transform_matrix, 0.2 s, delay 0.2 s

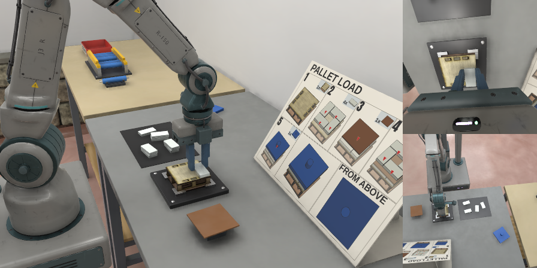R 418 -32 55, 1 1 -100, 100 0 1, 25. Base. Camera 88 -769 552, 37 81 -46, 91 -42 0
matrix: 0.003 1.000 0.006 0.418 1.000 -0.003 0.007 -0.032 0.007 0.006 -1.000 0.055; gripper: 0.025
base: 0.000 0.000 0.000

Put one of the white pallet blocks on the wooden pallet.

matrix: 0.003 1.000 0.006 0.418 1.000 -0.003 0.009 -0.032 0.009 0.006 -1.000 0.054; gripper: 0.044
